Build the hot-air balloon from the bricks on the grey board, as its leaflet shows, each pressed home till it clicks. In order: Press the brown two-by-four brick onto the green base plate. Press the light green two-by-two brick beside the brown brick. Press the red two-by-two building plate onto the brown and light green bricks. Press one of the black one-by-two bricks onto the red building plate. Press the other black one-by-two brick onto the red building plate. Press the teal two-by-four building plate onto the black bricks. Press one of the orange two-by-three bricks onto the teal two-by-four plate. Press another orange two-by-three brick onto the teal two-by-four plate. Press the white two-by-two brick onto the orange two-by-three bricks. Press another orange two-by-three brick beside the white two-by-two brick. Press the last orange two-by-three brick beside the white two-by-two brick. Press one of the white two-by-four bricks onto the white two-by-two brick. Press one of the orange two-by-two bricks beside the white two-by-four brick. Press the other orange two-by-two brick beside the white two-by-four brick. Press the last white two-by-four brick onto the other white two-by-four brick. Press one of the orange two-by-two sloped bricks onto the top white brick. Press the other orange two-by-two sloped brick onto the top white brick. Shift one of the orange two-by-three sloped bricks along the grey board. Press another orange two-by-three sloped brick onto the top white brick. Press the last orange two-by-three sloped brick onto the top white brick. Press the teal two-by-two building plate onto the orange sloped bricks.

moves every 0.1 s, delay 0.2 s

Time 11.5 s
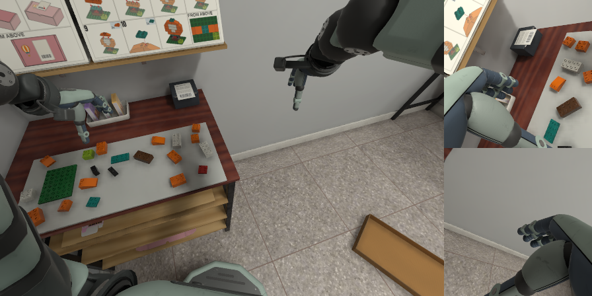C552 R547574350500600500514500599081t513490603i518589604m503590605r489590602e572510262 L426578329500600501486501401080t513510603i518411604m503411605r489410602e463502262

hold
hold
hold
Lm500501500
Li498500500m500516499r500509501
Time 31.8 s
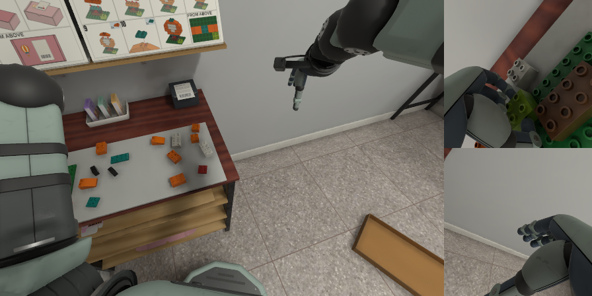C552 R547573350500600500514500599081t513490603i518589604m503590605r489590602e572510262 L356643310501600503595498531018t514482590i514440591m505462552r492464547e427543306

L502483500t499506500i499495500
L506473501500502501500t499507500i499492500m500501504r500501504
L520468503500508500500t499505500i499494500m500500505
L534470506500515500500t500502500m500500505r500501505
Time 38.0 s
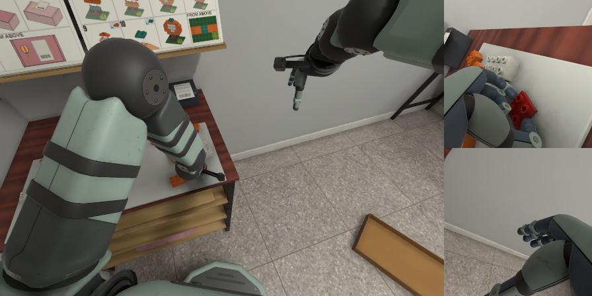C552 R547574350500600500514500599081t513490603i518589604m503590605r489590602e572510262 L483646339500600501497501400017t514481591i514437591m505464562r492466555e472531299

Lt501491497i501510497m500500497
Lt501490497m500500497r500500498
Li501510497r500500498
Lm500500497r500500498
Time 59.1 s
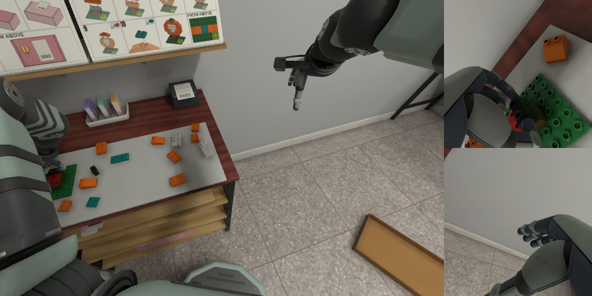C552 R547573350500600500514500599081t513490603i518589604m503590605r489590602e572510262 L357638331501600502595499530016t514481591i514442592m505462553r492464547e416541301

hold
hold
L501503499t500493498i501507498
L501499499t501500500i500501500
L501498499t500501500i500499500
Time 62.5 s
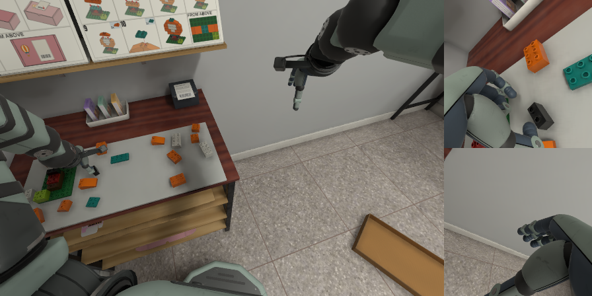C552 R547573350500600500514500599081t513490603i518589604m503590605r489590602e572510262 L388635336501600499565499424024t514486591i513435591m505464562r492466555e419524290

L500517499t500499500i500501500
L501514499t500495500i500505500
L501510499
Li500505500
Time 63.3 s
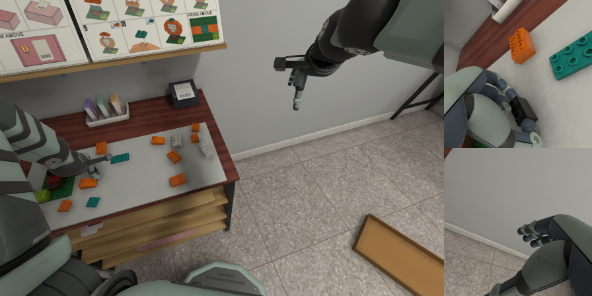C552 R547573350500600500514500599081t513490603i518589604m503590605r489590602e572510262 L388644336501600500565500424017t514482591i514441592m505464562r492466555e416531294

Lt500491498i501508497
Lm500500497
Lt501490497i502510497m500500497r500500498
L500497498500499501500t501488497i502511496r500500498
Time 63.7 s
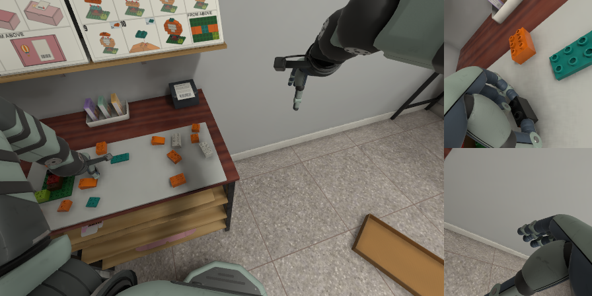C552 R547573350500600500514500599081t513490603i518589604m503590605r489590602e572510262 L388644336501600500565500424016t514482590i514442591m505464560r492466553e416530294

L498488497500496501500t501488496i502513495m500500497r500500498
L494477495500492501500t501487495i502514494r500500498
L488473490500484501500m500500497r500500498
L482476486500476501500r500500498
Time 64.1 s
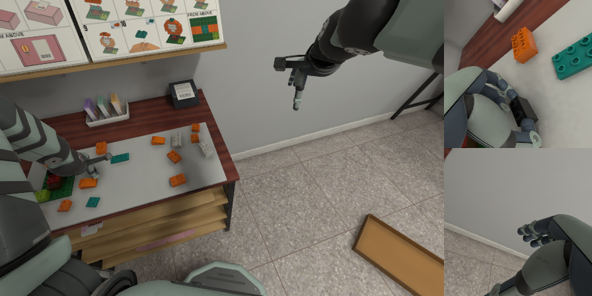C552 R547573350500600500514500599081t513490603i518589604m503590605r489590602e572510262 L387641335500600500568500426016t514481591i514442591m505463556r492466550e418527292

L480483485501473500500
L479489485501472500500m500499498r500499499
L479493485500472501500
L479495485500472501500
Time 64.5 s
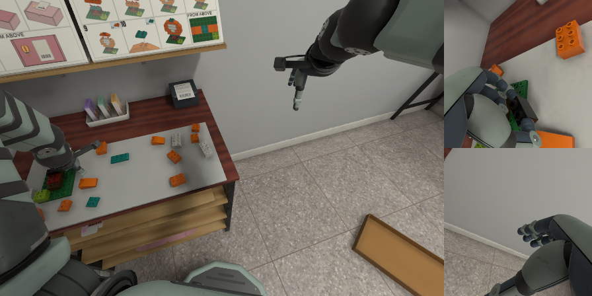C552 R547573350500600500514500599081t513490603i518589604m503590605r489590602e572510262 L379632330500600500588500453016t514481591i514442592m505463554r492466548e421523290

L480497484500472500500r499499499
L480498484500472500500
L479499484500472501500
L481501485500473501500
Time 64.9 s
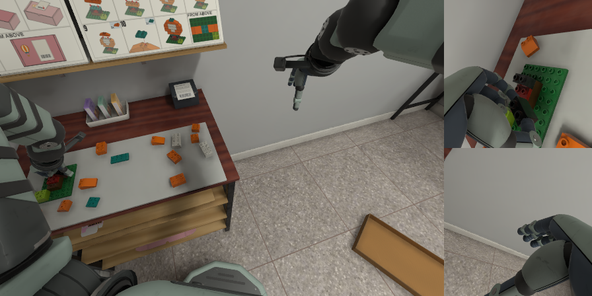C552 R547573350500600500514500599081t513490603i518589604m503590605r489590602e572510262 L370631324500600500600500493016t514481591i514442592m505462553r491464547e421526292

L485506488500479500500
L491511492500487500500
L496508496500494501500
L500503498
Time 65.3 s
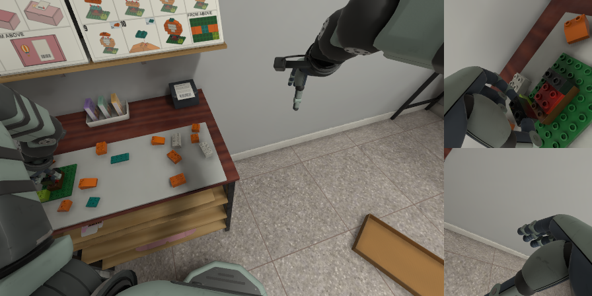C552 R547573350500600500514500599081t513490603i518589604m503590605r489590602e572510262 L362633318500600500596500527016t514481591i514442592m505462553r491464547e418531295

hold
hold
hold
L500499499
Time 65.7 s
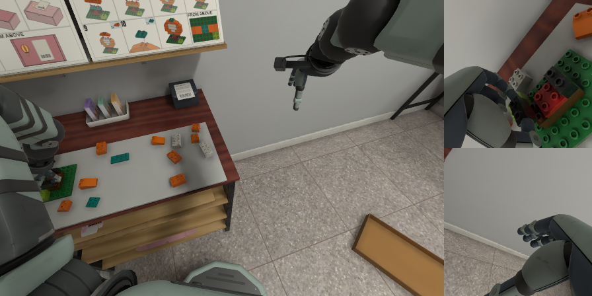C552 R547573350500600500514500599081t513490603i518589604m503590605r489590602e572510262 L362635318499600500595501530016t514481591i514442592m505462553r491464547e418532296

hold
hold
L501500500501500499500
L501501501501499499500
L500502502501499499500
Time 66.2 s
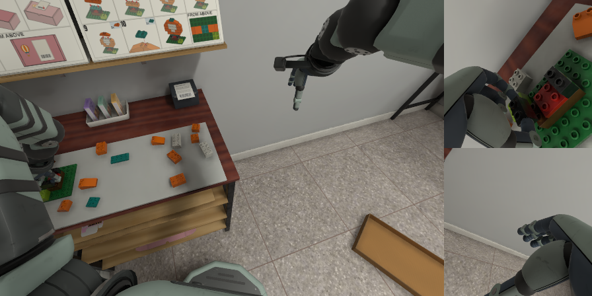C552 R547573350500600500514500599081t513490603i518589604m503590605r489590602e572510262 L362635318499600500595501530016t514481591i514442592m505462553r491464547e417532296

L500502501500499499500
L500501501500500499500
L500501500
hold
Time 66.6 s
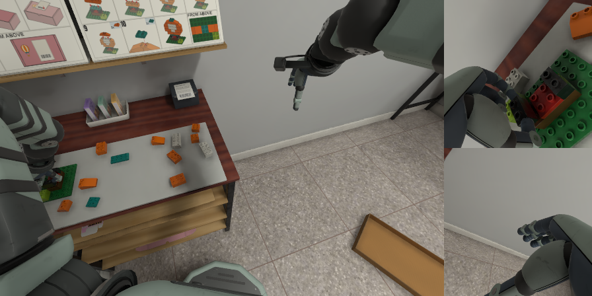C552 R547573350500600500514500599081t513490603i518589604m503590605r489590602e572510262 L362636319501600501595499532016t514481591i514442592m505462553r491464547e417533296

L501500499
L501502500
L501504499
L501505499
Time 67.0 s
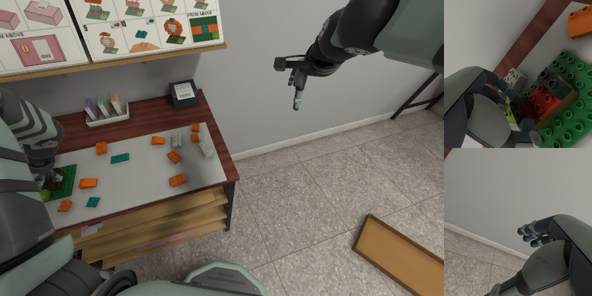C552 R547573350500600500514500599081t513490603i518589604m503590605r489590602e572510262 L362637319501600501595498531016t514481591i514442592m505462553r491464547e417534296

L501507499
L501507499
L502508499
hold
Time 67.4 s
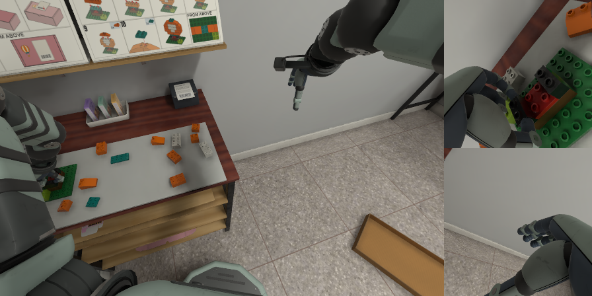C552 R547573350500600500514500599081t513490603i518589604m503590605r489590602e572510263 L361638320501600501595499531016t514481590i514441591m505462553r491464547e416535297

Lt502487496
hold
hold
L501502499t501491498i502511496
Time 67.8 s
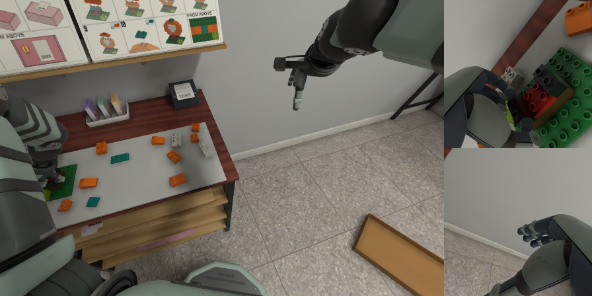C552 R547573350500600500514500599081t513490603i518589604m503590605r489590602e572510263 L361639320500600501595499531016t514481590i514441591m505462553r491464547e416536298

L501499499t500497499i500504499
L501498499t500501500i500499500
hold
L501497499t500502500i500499500
L501494499i500499500
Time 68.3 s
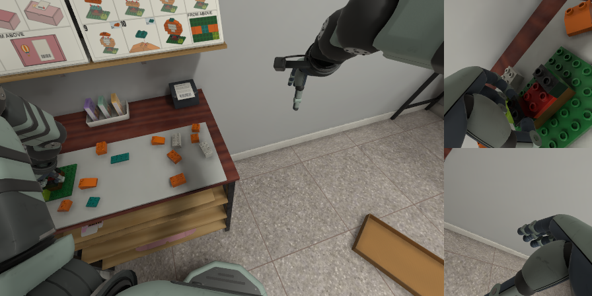C552 R547573350500600500514500599081t513490603i518589604m503590605r489590602e572510262 L362638319501600501595498531017t514481590i514440591m505462553r491464547e416535297

L502483500500501500500t499504500i499497500
L504472502500504500500t498506500i499493500m500501503r500501502
L512464507500513500500m500500505r501502505
L520462513500521500500t500503500m500500505r501502506
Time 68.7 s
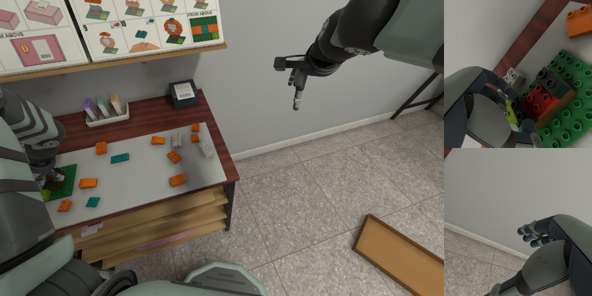C552 R547573350500600500514500599081t513490603i518589604m503590605r489590602e573510262 L362634320501600501595498530021t514484590i514438591m505462553r491464547e418530294

L526468517500526500500m500500505
L527479518500528500500m500500505r500500504
L527491518500529500500
L527500519500529500500
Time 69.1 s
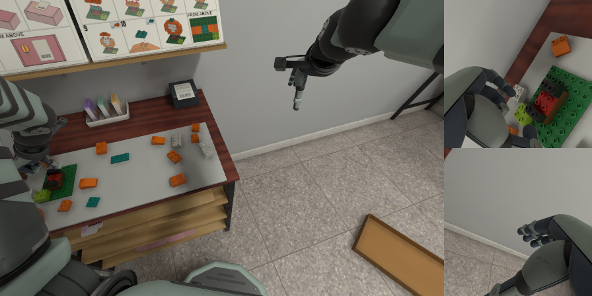C552 R547573350500600500514500599081t513490603i518589604m503590605r489590602e572510262 L370620326501600500600499499028t513488590i513432591m505463559r492466553e425519288

L528506519501529499500m500500501
L528509518501528499500
L527511518500528500500
L527514518500529500500
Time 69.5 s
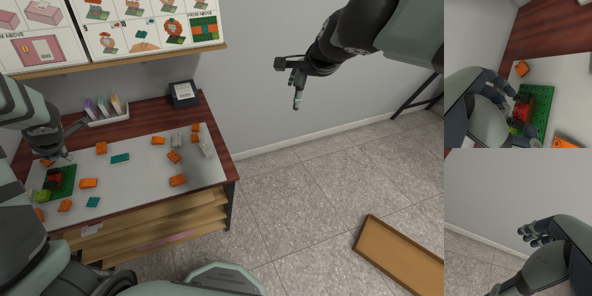C552 R547573350500600500514500599081t513490603i518589604m503590605r489590602e572510262 L382620334502600500590499457028t513488590i513432591m505463562r492466555e427517286

L528516518500529500500
L528517518501528499500e487511506
L528517518501528499500
L527517518501528500500
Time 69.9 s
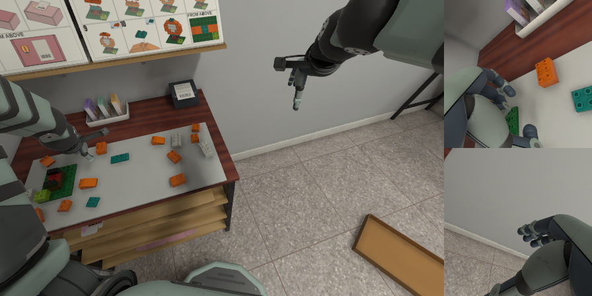C552 R547573350500600500514500599081t513490603i518589604m503590605r489590602e572510262 L393627343501600500565499424028t513488590i513432591m505463562r492466555e424520288

L521513514500523500500
L516509510500517500500
L509504505501509500500
hold
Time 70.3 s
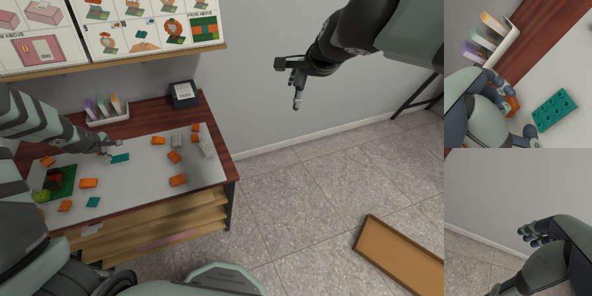C552 R547573350500600500514500599081t513490603i518589604m503590605r489590602e572510262 L403633350501600500534499406028t513488590i513432591m505463562r492466555e420525291

L501499498
hold
hold
hold
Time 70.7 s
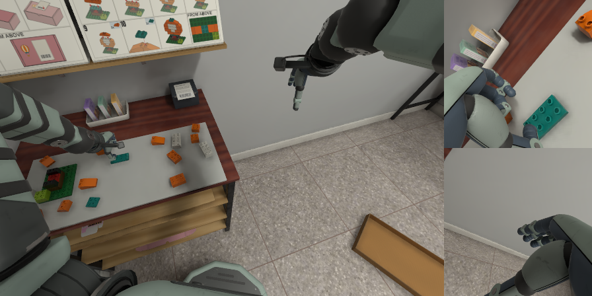C552 R547573350500600500514500599081t513490603i518589604m503590605r489590602e572510262 L405634351501600501529500404028t513488590i513432591m505463562r492466555e420526292

L500505499499500500500
L499511498
L499515498500499501500
L499515499500499501500
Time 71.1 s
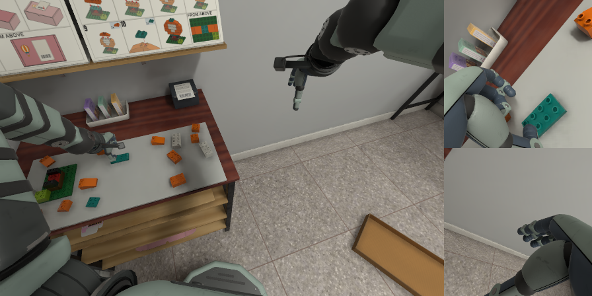C552 R547573350500600500514500599081t513490603i518589604m503590605r489590602e572510262 L404637350501600499529499404028t513488590i513432591m505463562r492466555e419527293

L500516499
L501515499
L501512499
L501508499
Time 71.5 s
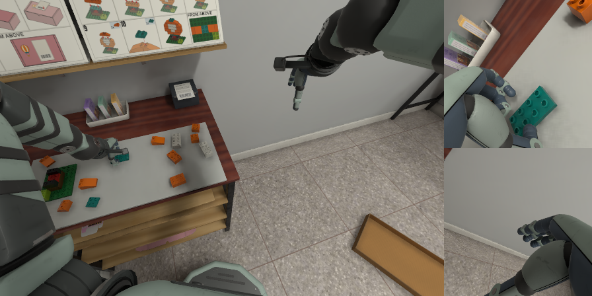C552 R547573350500600500514500599081t513490603i518589604m503590605r489590602e572510262 L404644350500600499530499405028t513488590i513432591m505463562r492466555e419532297

L501504499
hold
hold
hold
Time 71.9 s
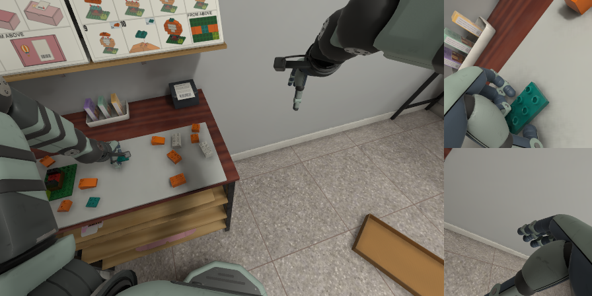C552 R547573350500600500514500599081t513490603i518589604m503590605r489590602e572510262 L404646351500600500530500405028t513488590i513432591m505463562r492466555e418534298

hold
L501501499
Li500500501
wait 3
Lt500497500i500503501
L501501498t501494500i501506500
Lt501491500i501510500
Lt501495500i500503500
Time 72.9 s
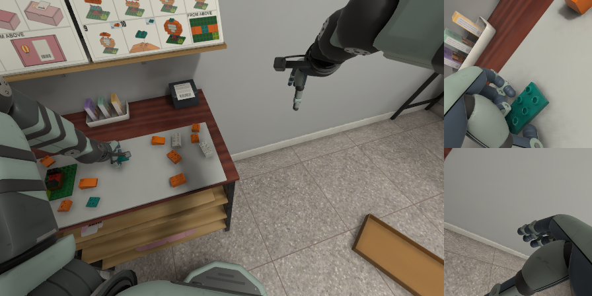C552 R547573350500600500514500599081t513490603i518589604m503590605r489590602e572510262 L404646351500600500530500405026t513487590i513433591m505463562r492466555e418535298

Li500503499m500500499r500500499
Lt500495498i501506498m500500497r500500497
Lt500492497i501510497
Lm500500497
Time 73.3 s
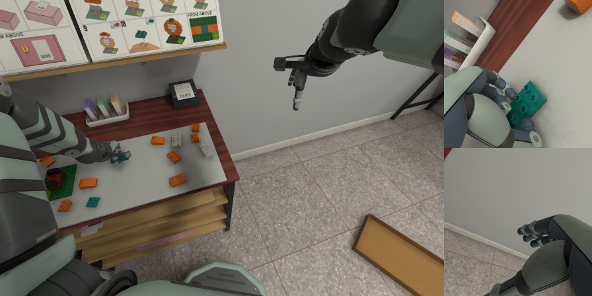C552 R547573350500600500514500599081t513490603i518589604m503590605r489590602e572510262 L404646351500600500530500405018t514481590i514438590m505463562r492466555e418535298

Lt501490498i501510498m500500497r500500498
L500501498r500500498
Li502511497m500500497r500500498
Lt502489497r500500498
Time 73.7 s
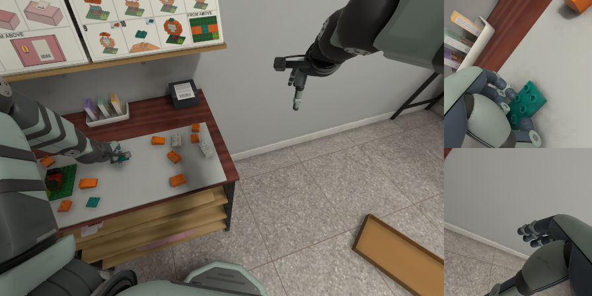C552 R547573350500600500514500599081t513490603i518589604m503590605r489590602e572510262 L404646350500600500530500405016t513480590i514440590m505463558r492466552e418535298

Lm500500498r500500498
Lt501489496m500500498r500499498
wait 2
L501498499t501488496i501513496m500499499r500499499
L499496498500499500500
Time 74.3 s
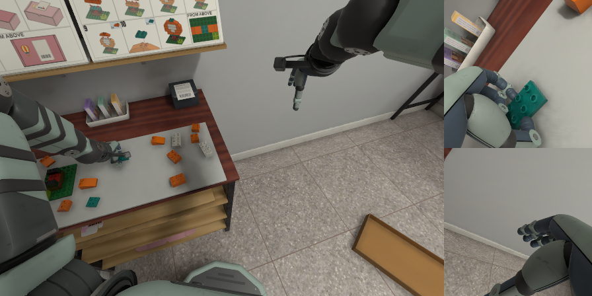C552 R547573350500600500514500599081t513490603i518589604m503590605r489590602e572510262 L404646351500600500530500405016t514480590i515440591m505463554r492465548e418535298

L493491495500493500500
L486485490500485500500i502513495r500499499
L479480486501477501500
L473477483501471501500
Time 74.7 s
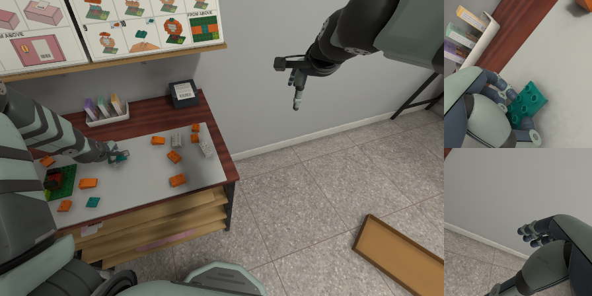C552 R547573350501600500514500599081t513490603i518589604m503590605r489590602e572510262 L401643348501600499540499408016t514480591i514440591m505462553r492464547e419532296

L470477483500469501500
L470478483500469501500
L470481482500469501500
L470483482500469500500
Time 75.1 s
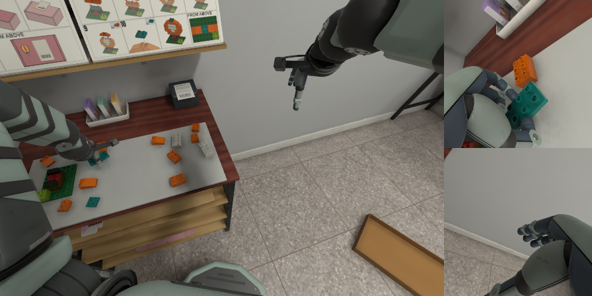C552 R547573350500600500514500599081t513490603i518589604m503590605r489590602e572510262 L389634342500600500575500434016t514480591i514440591m505462553r492463547e421526293

L471485482500470500500
L471488482500470501500
L471492482500469501500
L471496482500469501500
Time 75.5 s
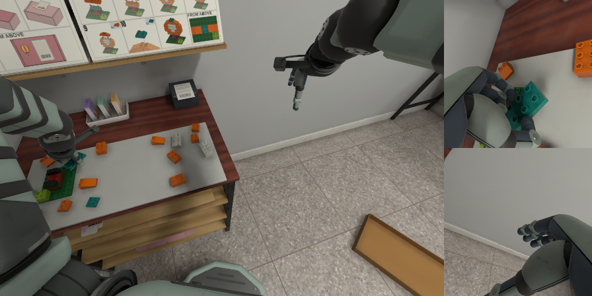C552 R547573350500600500514500599081t513490603i518589604m503590605r489590602e572510262 L376628334500600500596500473016t514480591i514441591m505462553r492463547e422524292

L471498482500469501500
L472500482500471500500
L479506486500478500500
L487512491500486501500
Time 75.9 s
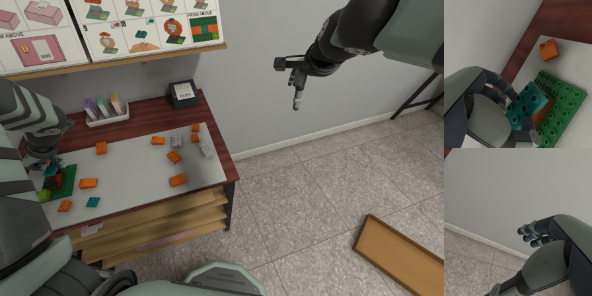C552 R547573350500600500514500599081t513490603i518589604m503590605r489590602e572510262 L363628327500600500598500518016t514480591i514441591m505462553r492463547e418529294

L494509495500493501500
hold
hold
hold
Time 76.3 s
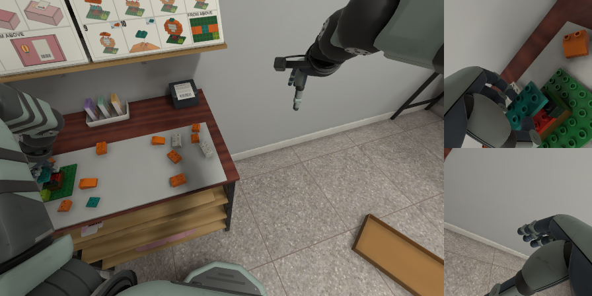C552 R547573350500600500514500599081t513490603i518589604m503590605r489590602e573510262 L360631325500600500595500531016t514480591i514441591m505462553r492463547e416533296

L501499499
hold
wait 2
L502501499501501500500
L502503499502501499500
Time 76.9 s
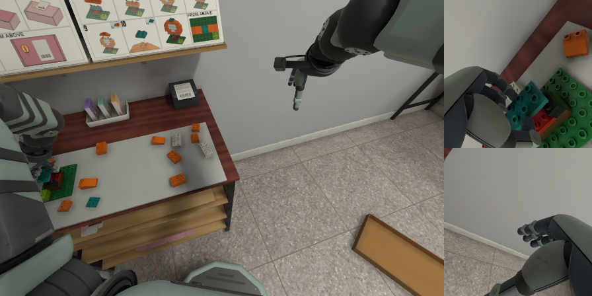C552 R547573350500600500514500599081t513490603i518589604m503590605r489590602e572510262 L360631325500600500595500531016t514480591i514441591m505462553r492463547e416533296

L502504500502501499500
L502504500502501500500
L502503499502501500500
L501502499
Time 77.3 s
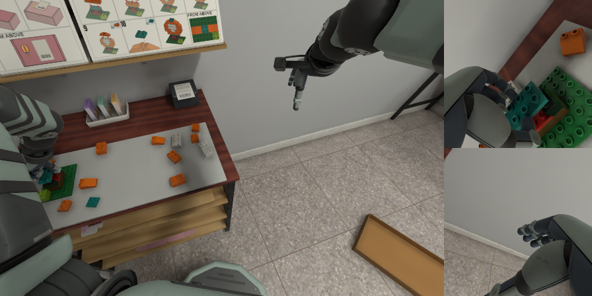C552 R547573350500600500514500599081t513490603i518589604m503590605r489590602e572510262 L360633325501600502596499529016t514480591i514441591m505462553r492463547e415534296

L501503499
L501504499
L501505499
L501507498
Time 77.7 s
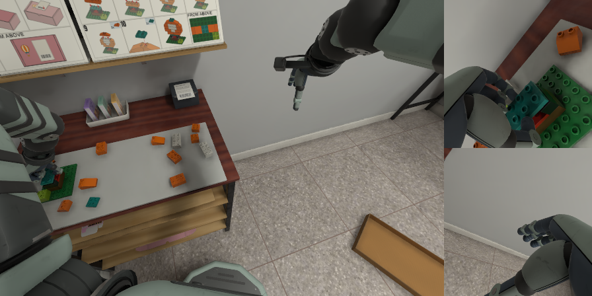C552 R547573350500600500514500599081t513490603i518589604m503590605r489590602e572510262 L360635325501600503596498529016t514480591i514440591m505462553r492463547e415534296

L501509498
L501508498
hold
L501504499
